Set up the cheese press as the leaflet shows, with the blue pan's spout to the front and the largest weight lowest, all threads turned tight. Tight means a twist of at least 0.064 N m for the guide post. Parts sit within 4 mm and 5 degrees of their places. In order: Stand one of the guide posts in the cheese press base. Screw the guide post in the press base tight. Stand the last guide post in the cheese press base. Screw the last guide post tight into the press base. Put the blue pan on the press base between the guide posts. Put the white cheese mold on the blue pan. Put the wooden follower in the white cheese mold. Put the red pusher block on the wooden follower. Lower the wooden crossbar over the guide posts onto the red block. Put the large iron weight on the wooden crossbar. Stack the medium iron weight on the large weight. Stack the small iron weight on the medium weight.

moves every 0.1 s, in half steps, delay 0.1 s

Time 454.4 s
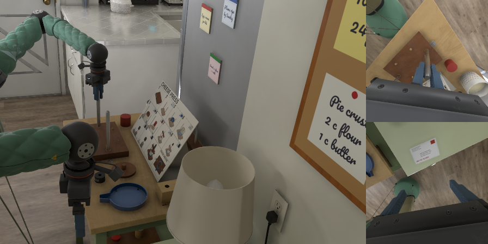C529 R454671427500600500515500401110e344609363 L424701649500600500557500582016e336642739

hold
L497498499500508500500
L497498499500546500500e506492498
L497498499500586500500
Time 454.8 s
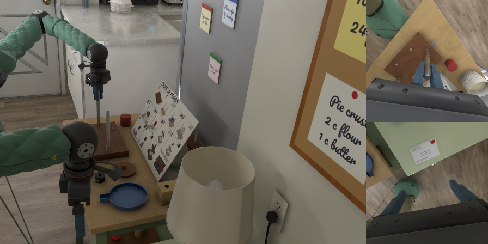C529 R453671427500600500515500401110e344609363 L424701649500600500567500574016e336641739

L497498499500608500500
L497498499500612500500e506500501
L498498501500612500500
L498498501500610500500e506502501
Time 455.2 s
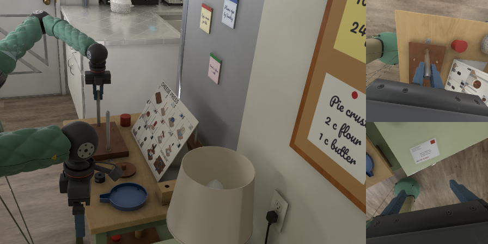C529 R453671427500600500515500401110e344608363 L424701649500600500600500504016e336642739

L498498501500610500500
L498498501500612500500e506496498
L498498501500610500500
L500498500500612500500
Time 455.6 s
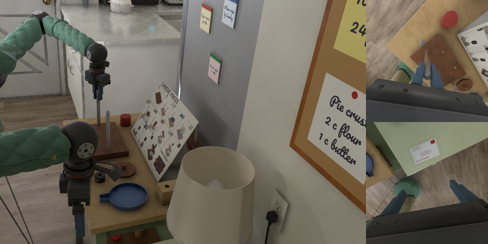C529 R453671427500600500515500401110e344609363 L424701649500600500572500431016e336643739

L500498500500612500500e507500500
L500498500500610500500
L500498500500612500500
L502498499500608500500e509500499
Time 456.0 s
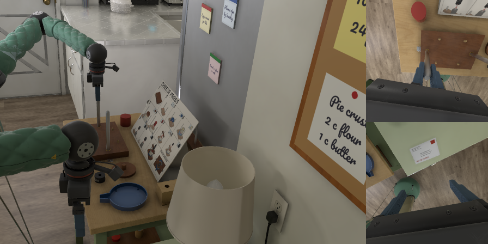C529 R453671427500600500515500401110e344608363 L424701649500600500499500400016e336644739

L502498499500586500500
L501498497500564500500
L501498497500550500500
L501498497500546500500
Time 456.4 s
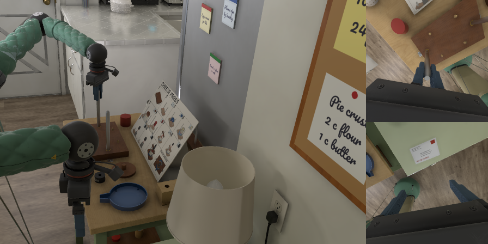C529 R454671427500600500515500401110e344609363 L424701649500600500450500413016e336645739

L499498498500530500500e508490497
hold
hold
hold
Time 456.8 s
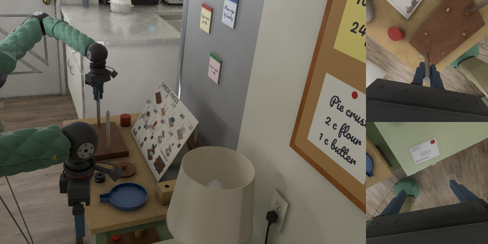C529 R453671427500600500515500401110e344609363 L424701649500600500439500420016e336644739

L497498499500500500520
hold
hold
hold
L498494501
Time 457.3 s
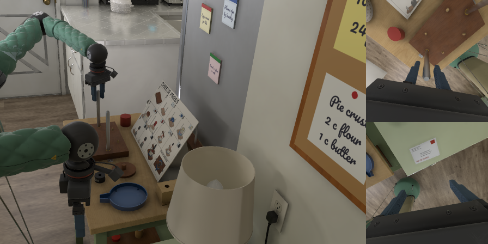C529 R453671427500600500515500401110e344609363 L424701649500600500439500420036e336644739

L498470501
L497442499
L499412496500498500500
L504396488500494500500e519456489
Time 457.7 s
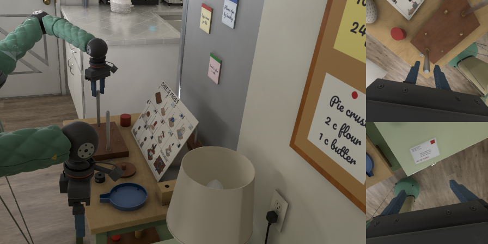C529 R453671427500600500515500401110e344609363 L424690649500600500440500420036e336641739

L523412455500476500500e557436477
L542446420500456500500e596416460
L556482398500446500500e619418450
L559504391500442500492e623424439
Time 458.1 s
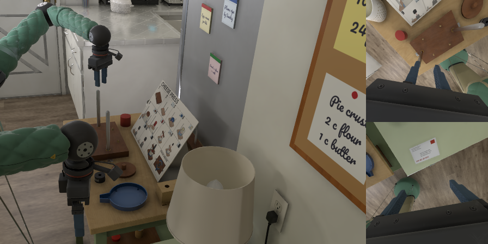C529 R453671427500600500515500401110e344608363 L433678635500600500463500407036e353625732

L556518391500442500500e623436435
L554522392499440498500e621440426
L554526395499442498500e618448421
L556528394499442498500e615454416
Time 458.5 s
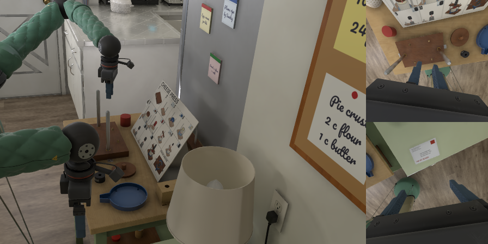C529 R454671427500600500515500401110e344608363 L445682612499600501505501400028e377612717

L557528395499442498500e612462408
L558530394497440499500e607466402
L557530393497440499500e604472397
L557528393499442498500e599478393
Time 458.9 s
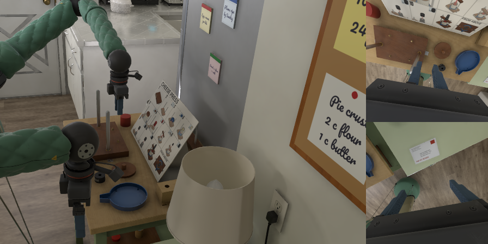C529 R454672427500600500515500401110e344608363 L458689589499600500546501411028e399604697

L557528395499442498500e594482389
L555528397499442498500e587488389
L557528395499442498500e582492383
L555530397499442498500e576498382
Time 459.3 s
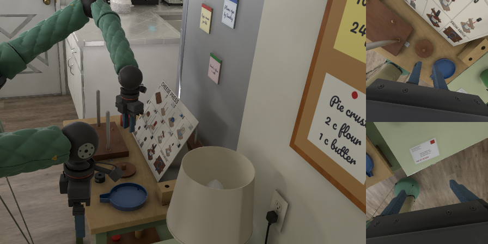C529 R454672427500600500515500401110e344608363 L470695567499600500578501438028e416600674

L557536395499442498500e574504378
L556542398499444498500e569512377
L552552406499446498500
L548562414499450498500
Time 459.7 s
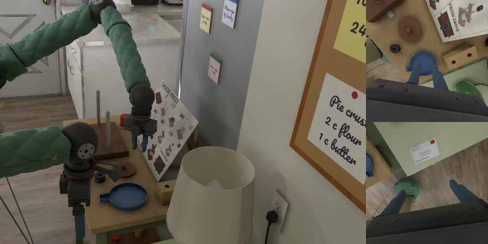C529 R454672427500600500515500401110e344608363 L482704545499600500597501475028e430600650

L541578428499458498500
L532590444501468497500e549550413
L519594465501480497500e541552433
L509582484499490498500e532550458
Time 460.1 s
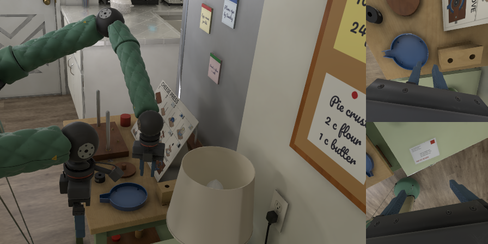C529 R454672427500600500515500401110e344608364 L489722532499600501600501499028e439608633

L502562499
L499542503
L498518504
hold
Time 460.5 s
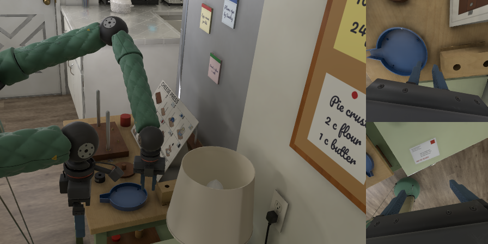C529 R453671427500600500515500401110e344608364 L490732531499600500600501500028e442614631

hold
L498498501
L498500501
L498512501
L497526502
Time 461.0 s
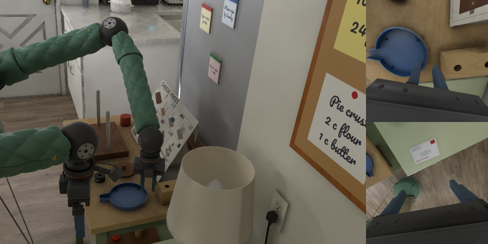C529 R453671427500600500515500401110e344608363 L490733531500600500600500500028e442614631

L496536501
L496538501
L497530502
L497522502500498500472
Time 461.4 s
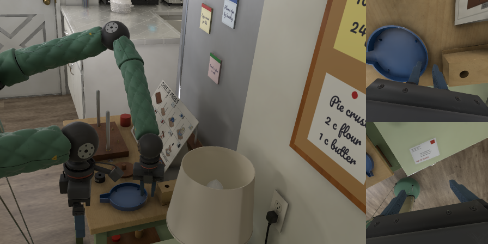C529 R454672427500600500515500401110e344608363 L489741531499600500600501500028e444619629

hold
L497500502
L499496503499500498500
hold
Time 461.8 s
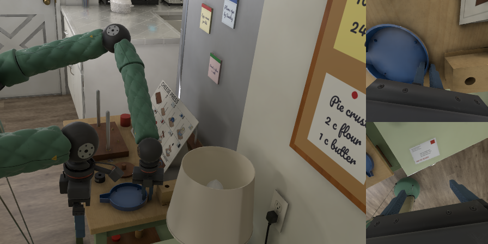C529 R453671427500600500515500401110e344608364 L489743531499600500600501501003e445620629

hold
L498492501
L497468502
L497436502e489474502
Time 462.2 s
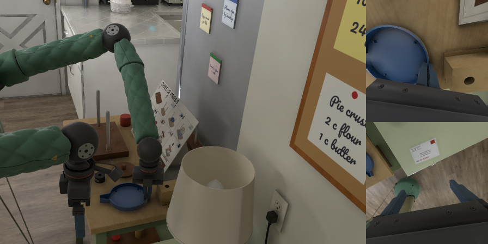C529 R454672427500600500515500401110e344608364 L490741531500600500600500501003e444618630

L494402509e481456511
L491378516e474448523
L486372532e467446537
L480374545501498502500
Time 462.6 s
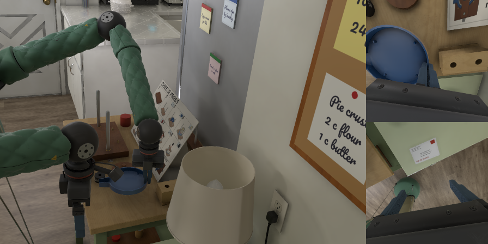C529 R453671427500600500515500401110e344608364 L488719535500600500600500501003e437605636

L473384563501496502500
L470400576
L464410593498496501500e445460582
L458424602498494501500e440466585
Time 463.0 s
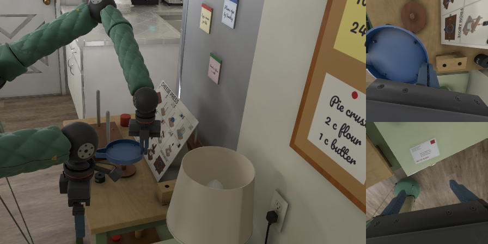C529 R454671427500600500515500401110e344608363 L482697550500600500600500503003e425594653

L454436609501494502500e436474590
L453446615501494502500e435486593
L452452618501494502500e431492594
L452456618501494502500e428496593
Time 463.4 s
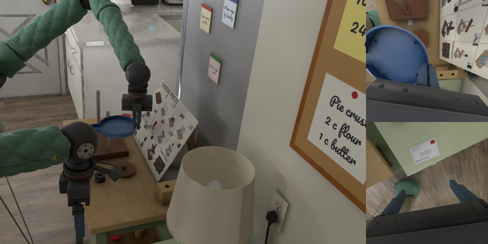C529 R453671427500600500515500401110e344608363 L472685573501600500600499508003e408588675

L454458617501494502500e425502588
L454458617501494502500e420506589
L452462621501494502500e416516589
L450470624501494502500e413522589
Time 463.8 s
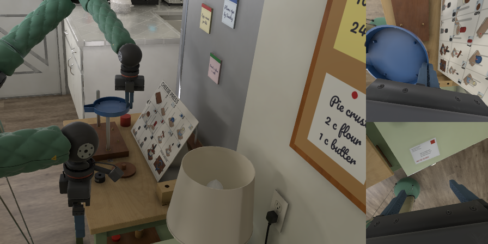C529 R453671427500600500515500401110e344608363 L463677597500600500599500512003e388589695

L451494623501494502500e415534585
L454520619501494502500e425544578
L462560599501494502500e449556567
L470592576e476558550
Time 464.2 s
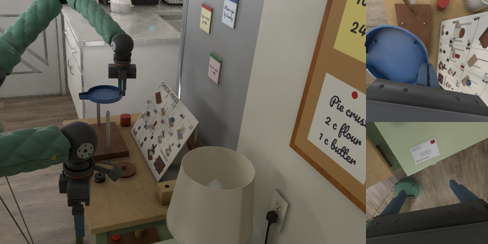C529 R453671427500600500515500401110e344608363 L453681621501600500599499516003e371598712

L481616547501498502500e506554530
L488624525e526548513
L494628512e543546502
L495622503
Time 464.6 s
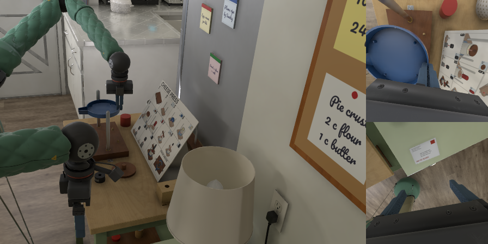C529 R454672427500600500515500401110e344609363 L451707627500600501599500516003e373608717

L497610502e548576510
L497590502e534604528
L495566503e523600526
L497544502e517574515
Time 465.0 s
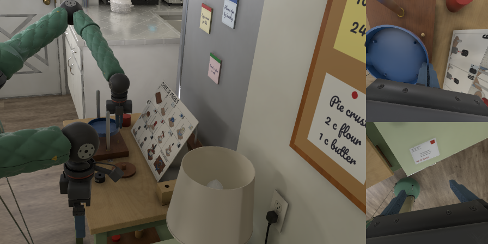C529 R454671427500600500515500401110e344608363 L451728628500600501599500516003e380626721

L498520501e512540506
hold
L497496499498500501500
hold
